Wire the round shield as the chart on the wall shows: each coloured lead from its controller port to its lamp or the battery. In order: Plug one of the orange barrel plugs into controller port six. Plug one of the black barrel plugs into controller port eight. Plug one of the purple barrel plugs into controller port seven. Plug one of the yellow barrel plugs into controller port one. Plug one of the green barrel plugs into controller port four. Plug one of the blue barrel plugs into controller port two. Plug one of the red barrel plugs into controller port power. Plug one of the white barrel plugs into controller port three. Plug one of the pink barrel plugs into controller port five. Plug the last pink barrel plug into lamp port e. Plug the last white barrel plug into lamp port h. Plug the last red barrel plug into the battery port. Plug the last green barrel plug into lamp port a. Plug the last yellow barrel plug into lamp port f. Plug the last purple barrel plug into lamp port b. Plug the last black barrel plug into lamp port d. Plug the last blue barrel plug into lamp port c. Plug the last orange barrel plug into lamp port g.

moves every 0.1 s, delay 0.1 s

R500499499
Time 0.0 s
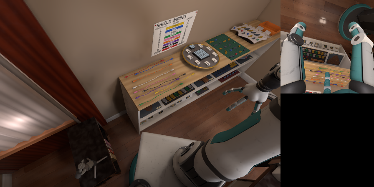C558 R642657331500600500401500516158t500410647i585472647m553573647r447573647l415472647e577538275

B501498501
B504494503
B509488507
B514482510
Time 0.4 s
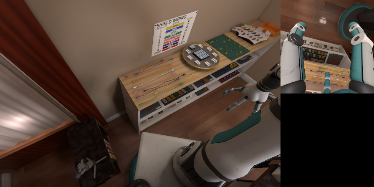C558 R642656331500600500401500517158t500410647i585472647m553573647r447573647l415472647e577538275

B519476513
B523471516
B527466519
B530462522
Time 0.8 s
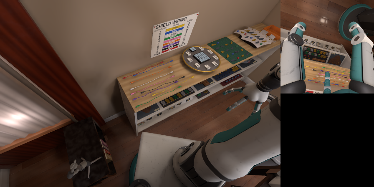C558 R642656331500600500401500517158t500410647i585472647m553573647r447573647l415472647e576538274

B534457525
B537454527
B539451528
B541448530
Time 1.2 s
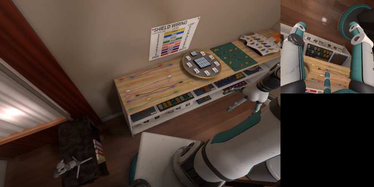C558 R642657331500600500401500517158t500410647i585472647m553573647r447573647l415472647e575538274

B543446531
R500500500 B544444532
B545444532
B545444532
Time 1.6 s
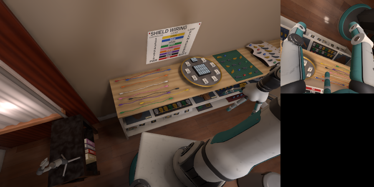C558 R642657331500600500401500516158t500410647i585472647m553573647r447573647l415472647e574538273

B545444532
B544445532
B542447530
B540450529
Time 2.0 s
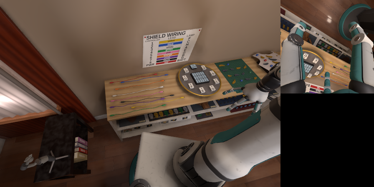C558 R642657331500600500401500516158t500410647i585472647m553573647r447573647l415472647e574538273

B538453527
B535456525
B532459523
B528464521
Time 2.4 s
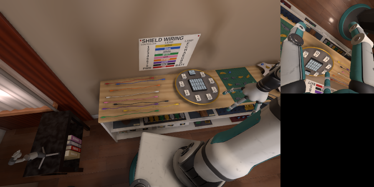C558 R642657331500600500401500516158t500410647i585472647m553573647r447573647l415472647e575538274

B524469518
B520474515
B516480511
B511486508
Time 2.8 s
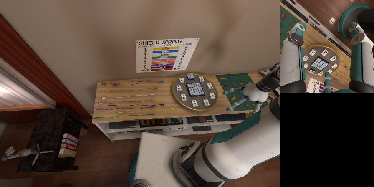C558 R642657330500600500401500516158t500410647i585472647m553573647r447573647l415472647e575538274

B506491505
hold
hold
hold
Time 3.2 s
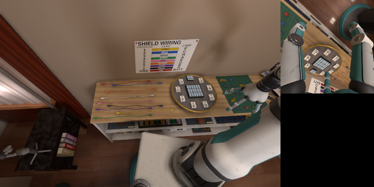C558 R642657330500600500401500516158t500410647i585472647m553573647r447573647l415472647e577538275

hold
hold
hold
hold
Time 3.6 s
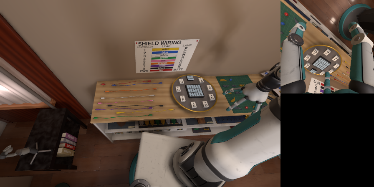C558 R642657331500600500401500517158t500410647i585472647m553573647r447573647l415472647e577538275

R483505518500497500500t500501500i499500500l501500500
R467511537500494500500t500504500i496501500m498497500r502497500l504501500
R461513545500492500500t500507500i493502500m496494500r504494500l507502500
R461512544501492500500t500510500i491503500m494492500r506492500l509503500
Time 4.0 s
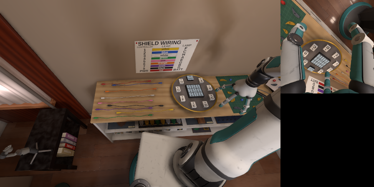C558 R633660341500600499401500511158t500413647i583473647m552571647r448571647l417473647e576539279

R461513544501493500500t500509500m495494500r505494500
R462512544501493500500t500504501i492503502m495493502r505493502l508503502
R462512544501493500500t500495500i500500499m500500499r500500499l500500499
R464512540501493501500t500497499i498501499m499499499r501499499l502501499
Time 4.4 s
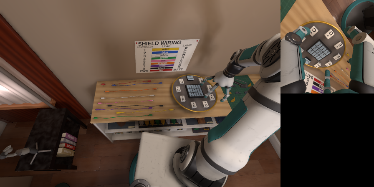C558 R616666361501600500400501499139t500422647i573476648m545563648r455563648l427476648e574542289

R477507524t500502499i499501499m499499499r501499499l501501499
Rt500505500i496501500m498497500r502497500l504501500
R501498499501500500500t500506500i497501500m498497500r502497500l503501500
Ri496501501m498496501r502496501l504501501
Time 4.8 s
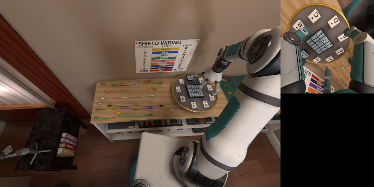C558 R608668369500600500400500495136t500422647i571477647m544561647r456561647l429477647e573545295

Rt500514501i481506501m489484501r511484501l519506501
Rt500499500i499500500m500499500r500499500l501500500
Rt500498500i502499499m501501499r499501499l498499499
Rt500496499i509497499m505507499r495507499l491497499
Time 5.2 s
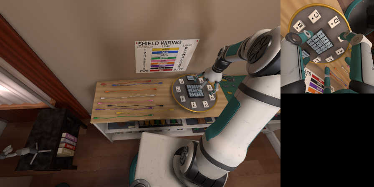C558 R609668369500600500400500495119t500429647i562480648m539553648r461553648l438480648e573545295

R500499498
hold
hold
hold
R495499500t500502500i499500500m499499500r501499500l501500500
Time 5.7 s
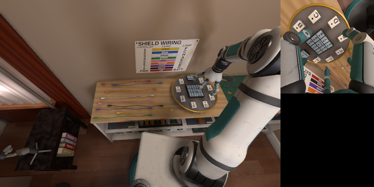C558 R609668369500600500400500495129t500427647i569477647m543558647r457558647l431477647e573545295

R490500502500500499500t500506500i496501500m497497500r503497500l504501500
R487501503t500514501i484505501m490487501r510487501l516505501
R487502503t500503500i499501500m499499500r501499500l501501500
R488501503t500500499i499501500m499499500r501499500l501501500
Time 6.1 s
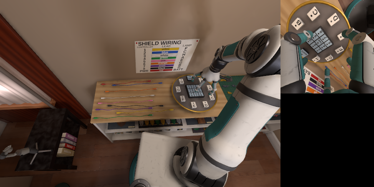C558 R605669370501600500400501495118t500434647i565479647m540555647r460555647l435479647e571545296

R488501502500500499500t500497499i500500499m500500499r500500499l500500499
R487501502t500501500
R487502503500499499500t500504500i496501499m498497499r502497499l504501499
R488502503t500505500i496502500m497496500r503496500l504502500
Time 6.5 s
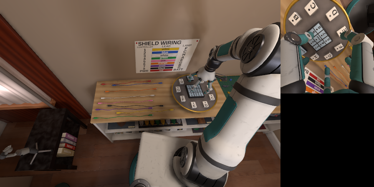C558 R599670372502600500400502495113t500434646i561480647m538552647r462552647l439480647e569544296

R488502503t500504500i495502500m497496500r503496500l505502500
R488501503501500499500i495502500m497496500r503496500l505502500
R488501503t500503500i495501500m497496500r503496500l505501500
R487501503t500504500i495501500m497496500r503496500l505501500
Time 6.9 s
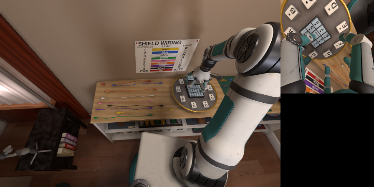C558 R594671374504600500400504494103t500439646i556482646m535548646r465548646l444482646e567545297

R488501503500500499500t500505500i495501500m497496500r503496500l505501500
R488501503t500505500i495502500m497496500r503496500l505502500
R488501503t500505500i495502500m497496500r503496500l505502500
R488501503t500505500i495502500m497496500r503496500l505502500
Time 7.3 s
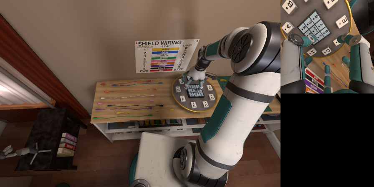C558 R589671375505600500400505494093t500444646i551483646m531543646r469543646l449483646e565545298

R488501503500500499500t500505500i495502500m497496500r503496500l505502500
R488502502t500505500i495501500m497496500r503496500l505501500
R487502503t500505500i495501500m497496500r503496500l505501500
R488501503t500505500i495501500m497496500r503496500l505501500
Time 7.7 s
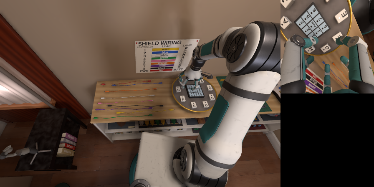C558 R583672377506600500400506494081t500450646i546485647m528539647r472539647l454485647e563545300

R488501503501500499500t500505500i495502500m497496500r503496500l505502500
R488501502t500505500i495502500m497496500r503496500l505502500
R488501503500500499500t500505500i495502500m497496500r503496500l505502500
R488502503t500505500i496502500m497496500r503496500l504502500
